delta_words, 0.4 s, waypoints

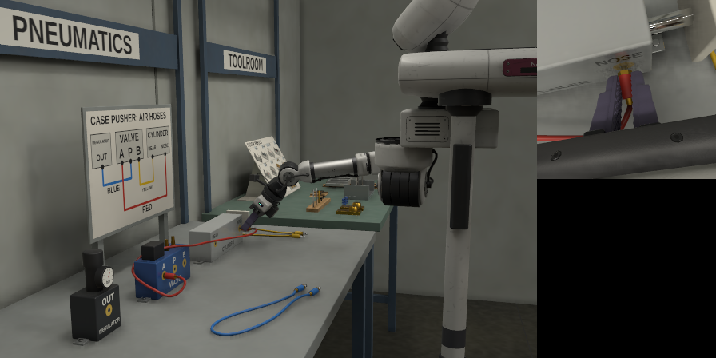R -76 409 1820, -61 77 18, 30 1 95, 12. Base. Camera 468, 0 14 99, 100 1 0

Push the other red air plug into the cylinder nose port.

R left 14 away 4 tipaway 0 close 12 B500500500
